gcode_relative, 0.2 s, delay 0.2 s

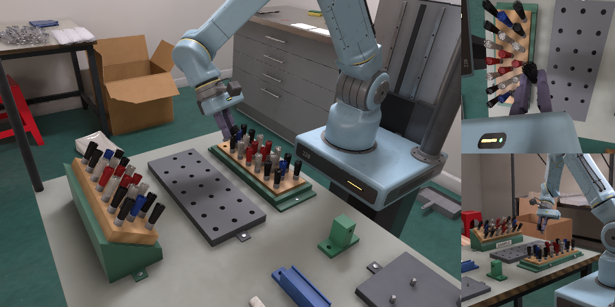R 488 -38 934, -14 53 -84, 96 28 2, 13. Base. Camera 879 525 1307, -49 -69 -53, -82 56 3

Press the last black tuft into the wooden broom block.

G91 G1 X-10.8 Y-22.1 Z-4.9 A8.0 B2.1 C0.1 S0.0
